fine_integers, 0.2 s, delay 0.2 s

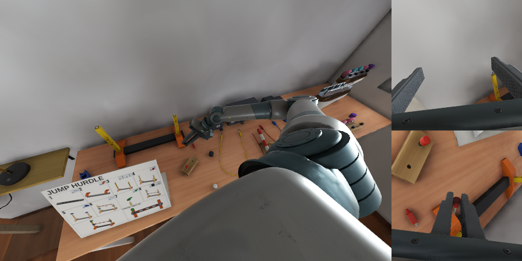R 485 -221 126, 24 61 -75, 60 51 61, 14. L 454 492 617, 83 -54 -13, -55 -82 -16, 128. Base. Head -34 53. Camera 115 -41 783, 50 -34 -80, -56 -83 0
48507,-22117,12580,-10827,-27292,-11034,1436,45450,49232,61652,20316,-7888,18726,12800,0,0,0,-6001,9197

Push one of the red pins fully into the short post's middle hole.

50883,-22255,12998,-8943,-31359,-10256,36,45432,49232,61659,20315,-7891,18732,12800,-2,-14,1,-5980,9194
